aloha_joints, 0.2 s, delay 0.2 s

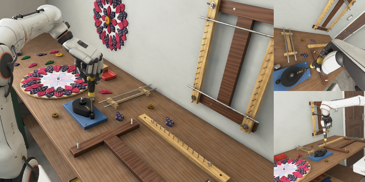R joints -47 -4 99 -73 108 64, 463 224 1027, 4 -2 -100, 66 -75 4, 12, tips 24 43 176, 22 89 178, 9 64 89, -14 62 79, -31 59 72. Torso joints 336. Base. Camera -7 -596 1524, 58 64 -50, 76 -64 5
[-0.824, -0.070, 1.732, -1.279, 1.879, 1.113, 0.09, 0.024, 0.043, 0.176, 0.022, 0.089, 0.178, 0.009, 0.064, 0.089, -0.014, 0.062, 0.079, -0.031, 0.059, 0.072, 0.336, 0.000, 0.000, 0.000]

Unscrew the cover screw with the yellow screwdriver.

[-0.685, -0.328, 1.979, -0.865, 1.210, 0.657, 0.00, 0.026, 0.078, 0.163, 0.029, 0.053, 0.163, 0.009, 0.064, 0.089, -0.014, 0.061, 0.080, -0.030, 0.059, 0.073, 0.335, 0.000, 0.000, 0.000]
